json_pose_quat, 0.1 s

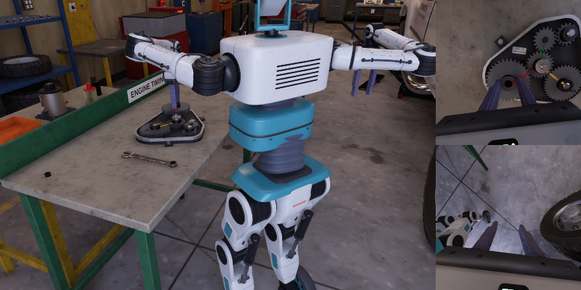R 104 -554 139, 0 0 -100, -32 -95 0, 60. L 556 144 76, 0 0 -100, -79 61 0, 42. Base. Camera -743 661 605, 76 -44 -47, -50 -87 -1
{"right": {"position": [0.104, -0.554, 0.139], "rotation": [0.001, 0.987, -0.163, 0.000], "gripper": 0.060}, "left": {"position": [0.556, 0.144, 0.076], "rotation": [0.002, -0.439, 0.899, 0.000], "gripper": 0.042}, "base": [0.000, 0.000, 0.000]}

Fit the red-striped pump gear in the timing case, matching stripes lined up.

{"right": {"position": [0.103, -0.554, 0.138], "rotation": [0.001, 0.987, -0.164, 0.001]}, "left": {"position": [0.555, 0.143, 0.064], "rotation": [0.003, -0.439, 0.899, 0.000], "gripper": 0.032}}
